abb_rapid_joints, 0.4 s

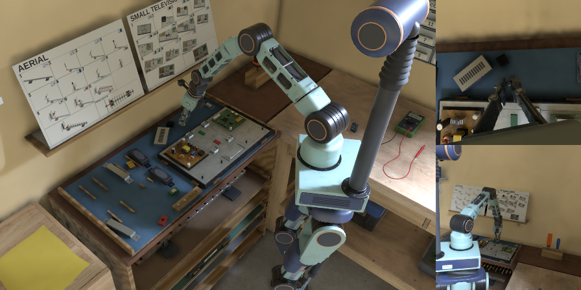R joints 38 57 4 84 9 19 -25, 580 -361 62, 33 -11 -94, -33 -94 0, 12. Torso joints 439. Base. Camera 237 1114 1299, 9 -73 -68, -99 -14 1
MoveAbsJ [38.2,57.5,3.7,84.5,8.7,19.0,-25.4], vmax, fine, tool0;
g_MoveTo 11.6;
Set_torso [439.4];
Set_base [0.0,0.0,0.0];

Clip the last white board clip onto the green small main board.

MoveAbsJ [49.4,52.1,5.8,92.4,9.3,17.1,-29.4], vmax, fine, tool0;
g_MoveTo 0.0;
